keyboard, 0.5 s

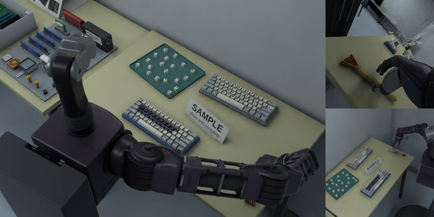R 295 1231 730, -7 100 5, -87 -9 48, 31, tips 13 18 104, 20 62 105, 5 62 105, -8 33 55, -18 33 50. Base. Camera 1260, -2 76 65, 100 2 0

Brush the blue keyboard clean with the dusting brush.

> f17 s1 z4
